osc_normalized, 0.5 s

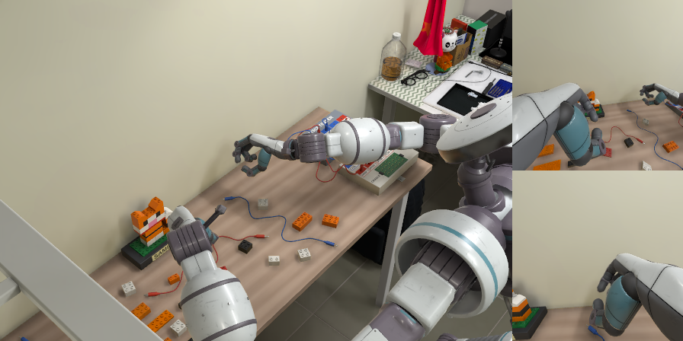R 839 55 140, 38 58 -72, 92 -28 26, 7, tips 24 39 133, 26 78 136, 8 54 92. L 637 401 277, 0 -58 -82, -100 0 -1, 6, tips 24 -39 133, 26 -77 135, 9 -54 93. Camera -244 1157 1560, 50 -54 -68, -74 -67 -1

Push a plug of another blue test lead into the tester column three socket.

[0.035, 0.179, -0.381, 0.129, 0.315, -0.414, 0.88, 0.000, 0.000, 0.000, 0.000, 0.000, 0.000, 0.000, 0.000, 0.000, 0.000, 0.000, 0.000, 0.000, 0.000, 0.000, 0.90, 0.000, 0.000, 0.000, 0.000, 0.000, 0.000, 0.000, 0.000, 0.000]
